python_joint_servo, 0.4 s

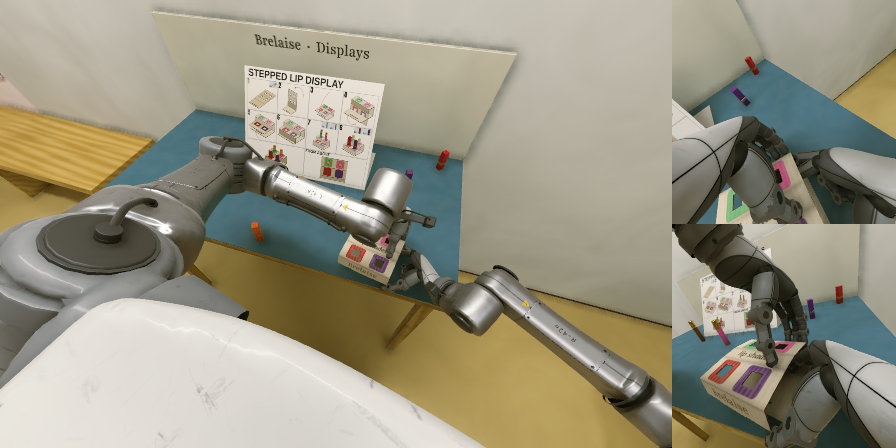R joints 33 40 -62 109 -147 30 -100, 446 59 21, -20 73 -65, 97 23 -3, 91, tips 11 5 134, 25 112 135, 11 112 135, -11 35 73. L joints 51 44 -74 127 37 -85 97, 502 63 72, -27 -14 -95, -96 -1 27, 68, tips 12 -8 134, 24 -92 136, 7 -92 135, -11 -93 131. Torso joints 778. Base. Camera 119 35 647, 51 28 -81, 48 -88 0
right.servo_j([0.575, 0.700, -1.088, 1.905, -2.560, 0.532, -1.738])
right.gripper.move(0.091)
right.move_thumb(0.011, 0.005, 0.134)
right.move_index(0.025, 0.112, 0.135)
right.move_middle(0.011, 0.112, 0.135)
right.move_ring(-0.011, 0.035, 0.073)
left.servo_j([0.886, 0.760, -1.294, 2.224, 0.651, -1.478, 1.686])
left.gripper.move(0.068)
left.move_thumb(0.012, -0.008, 0.134)
left.move_index(0.024, -0.092, 0.136)
left.move_middle(0.007, -0.092, 0.135)
left.move_ring(-0.011, -0.093, 0.131)
torso.move(0.778)
base.move(0.000, 0.000, 0.000)

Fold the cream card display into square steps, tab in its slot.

right.servo_j([0.595, 0.697, -1.106, 1.890, -2.525, 0.549, -1.736])
right.gripper.move(0.089)
right.move_index(0.025, 0.114, 0.134)
right.move_middle(0.006, 0.110, 0.136)
right.move_ring(-0.010, 0.035, 0.073)
left.servo_j([0.884, 0.761, -1.296, 2.226, 0.646, -1.477, 1.687])
left.gripper.move(0.066)
left.move_thumb(0.012, -0.010, 0.134)
